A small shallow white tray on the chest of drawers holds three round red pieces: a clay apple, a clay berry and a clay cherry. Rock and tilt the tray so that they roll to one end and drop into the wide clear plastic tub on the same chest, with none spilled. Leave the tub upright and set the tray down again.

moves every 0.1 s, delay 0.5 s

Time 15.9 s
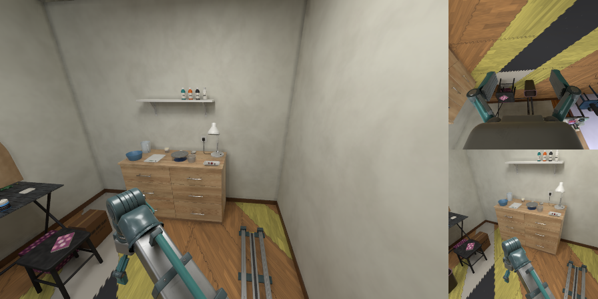C521 R429629330490599501484500401096e452583316

hold
B502500500
B506500500
B512500500
B518500500
B524500500
B530500500
B536500500
B541500500
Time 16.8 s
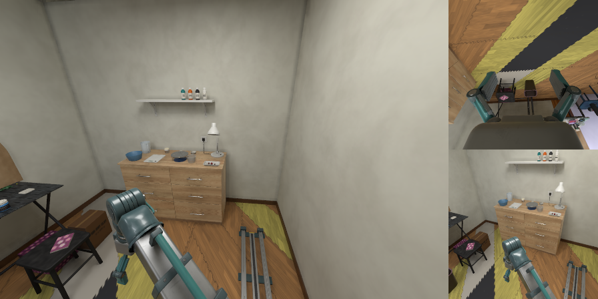C521 R429629330490599501484500401096e452583315

B546500500
B550500500
B554500500
B558500500
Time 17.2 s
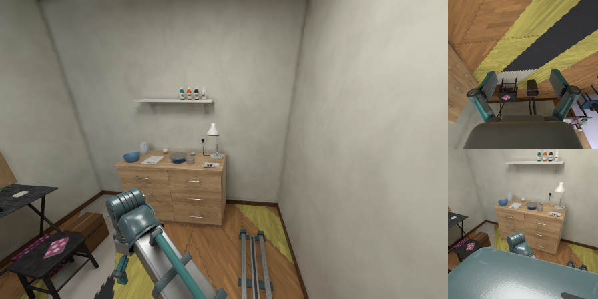C521 R429629330490599501484500401096e452583314

B562500500
B565501500
B567501500
B569500500
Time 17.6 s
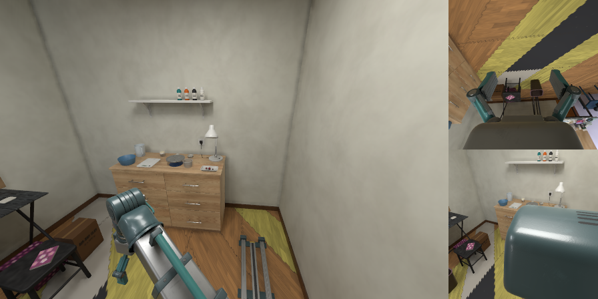C521 R429629330490599501484500401096e452583313

B571500500
B572500500
B572500500
B572500500
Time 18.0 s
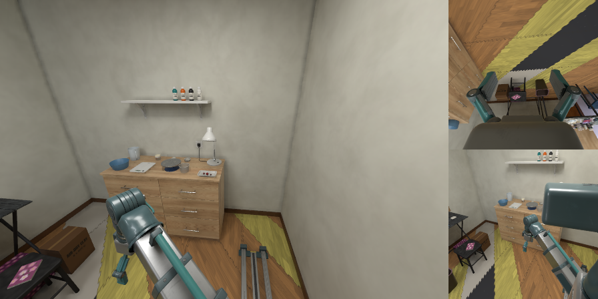C521 R429629330490599501484500401096e452583312

B572500500
B571500500
B569500500
B567500500
